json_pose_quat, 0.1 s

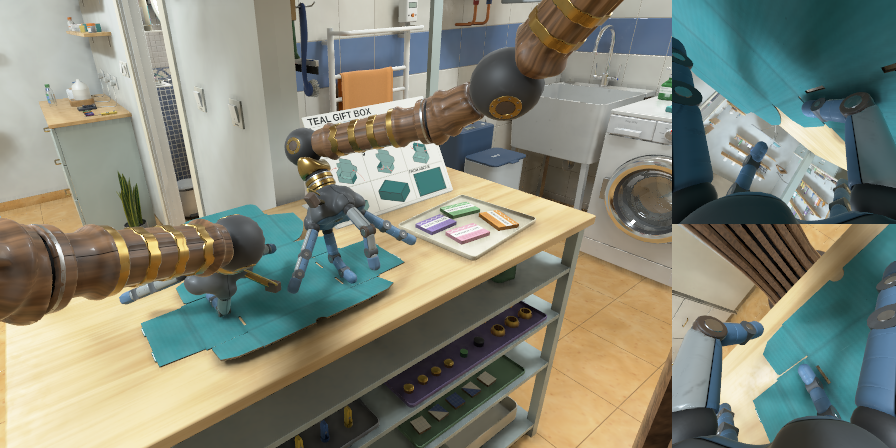R 525 -115 908, -68 0 -73, 73 0 -68, 79, tips 0 -52 179, 146 0 158, 0 46 178, -146 0 158. L 703 143 913, 81 0 -59, -59 0 -81, 79, tips 0 47 177, 145 0 158, 0 -52 179, -145 0 158. Base. Camera -68 329 1377, 75 -49 -44, -57 -82 -4
{"right": {"position": [0.525, -0.115, 0.908], "rotation": [0.259, -0.658, -0.658, 0.257], "gripper": 0.079, "thumb": [0.000, -0.052, 0.179], "index": [0.146, 0.000, 0.158], "middle": [0.000, 0.046, 0.178], "ring": [-0.146, 0.000, 0.158]}, "left": {"position": [0.703, 0.143, 0.913], "rotation": [0.320, -0.629, 0.631, -0.322], "gripper": 0.079, "thumb": [0.000, 0.047, 0.177], "index": [0.145, 0.000, 0.158], "middle": [0.000, -0.052, 0.179], "ring": [-0.145, 0.000, 0.158]}, "base": [0.000, 0.000, 0.000]}

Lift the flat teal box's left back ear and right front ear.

{"right": {"position": [0.522, -0.117, 0.914], "rotation": [0.240, -0.665, -0.665, 0.240], "gripper": 0.132, "thumb": [0.000, -0.053, 0.179], "middle": [0.000, 0.100, 0.178]}, "left": {"position": [0.703, 0.149, 0.912], "rotation": [0.294, -0.641, 0.644, -0.295], "gripper": 0.124, "thumb": [0.000, 0.092, 0.179], "index": [0.146, 0.000, 0.158], "middle": [0.000, -0.052, 0.178], "ring": [-0.146, 0.000, 0.158]}}
